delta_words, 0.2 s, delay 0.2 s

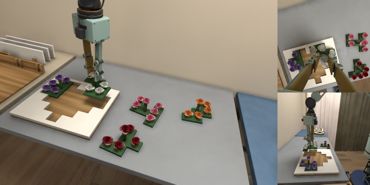R -157 436 707, 0 100 0, 77 0 -64, 38. Base. Camera 589, 5 59 80, 100 -8 0

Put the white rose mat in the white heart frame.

R down 34 tipaway 0 close 3
